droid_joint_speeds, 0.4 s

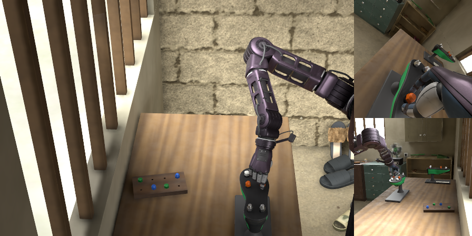R joints 128 51 -136 129 70 -36 48, 440 -120 168, -1 0 -100, 80 60 -1, 13, tips 13 21 105, 13 57 105, 6 36 62, -8 34 55, -18 33 49. Torso joints 631. Base. Camera 1427 904 1451, -44 -68 -59, -83 56 -3

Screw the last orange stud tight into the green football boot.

[-0.55, 0.18, 0.65, -0.52, 1.71, -0.27, -2.86, 0.84, 0.000, 0.000, 0.000, 0.000, 0.000, 0.000, 0.000, 0.000, 0.000, 0.000, 0.000, 0.000, 0.000, 0.000, 0.000, 0.002, 0.000, 0.000, 0.000]
